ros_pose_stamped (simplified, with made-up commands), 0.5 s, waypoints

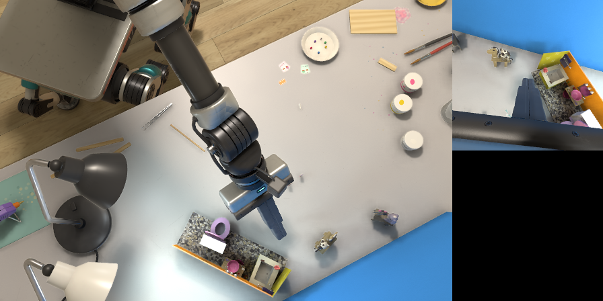R 454 714 68, 41 53 -74, 80 -59 2, 0. Camera 509 616 907, -21 -7 -98, -32 95 0
pose: {position: {x: 0.4543, y: 0.7139, z: 0.0680}, orientation: {x: -0.833, y: -0.423, z: -0.322, w: 0.154}}
gripper: {position: 0.0000}

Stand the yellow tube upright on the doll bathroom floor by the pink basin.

pose: {position: {x: 0.4923, y: 0.6951, z: 0.0630}, orientation: {x: -0.902, y: -0.240, z: -0.345, w: 0.094}}
